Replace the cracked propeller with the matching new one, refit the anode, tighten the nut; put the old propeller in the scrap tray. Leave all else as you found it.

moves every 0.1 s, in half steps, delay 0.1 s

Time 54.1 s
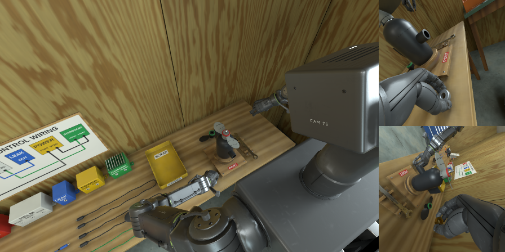C550 R571688422479590538406492466012t512527604i520551605m505551605r492536547l481535543e651620369 L511741349510599500457505410024t513478604i518443606m504441606r489451602l476449592e451656286

Lt500503500i500498500m500497500r500496500l500496500
L499482496t500507500i500495499m500495499r500494500l500494500
L499452496t500513500i500491499m500488499r500486500l499487501
L499422498t500515500i500487500m500487500r500482500l500483500
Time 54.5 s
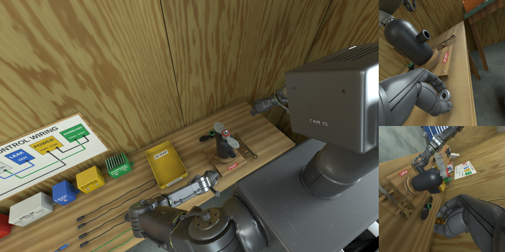C550 R571688422479590538406492466012t512527604i520551605m505551605r492536547l481535543e651619369 L511740349510599500457505410032t513483604i518439605m504437605r489445602l476443592e451656286

L500406503501502502500t500510500i500490500m500492500l500487500e461446511
L500396510505506506500m500498500r500491500l502494499e461438518
L499390518511514512500t500501500l501497500e464432526
Rt499509497i499496498m500495498 L499384526515518517500l500497500
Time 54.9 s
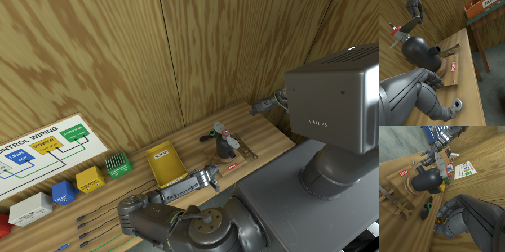C550 R571688422479590538406492466012t512527604i520551605m505551605r492536547l481535543e651620369 L511721351507600503454506411055t513495604i518427605m503427605r489427603l477427592e444645288

L498380528516520518500
L500378530515522521500
L500378530515522521500
L498378531517522520500e484412536
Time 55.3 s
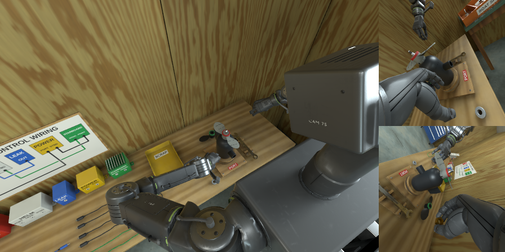C550 R571688422479590538406492466012t511527604i520550604m505551605r492536547l481535543e651620369 L510701356496599512443508418054t513494604i518427605m503427605r489427603l477426592e439632293

L498378531517522520500
L502384533517522520500
L510394537515520521500
L520412545518520521500
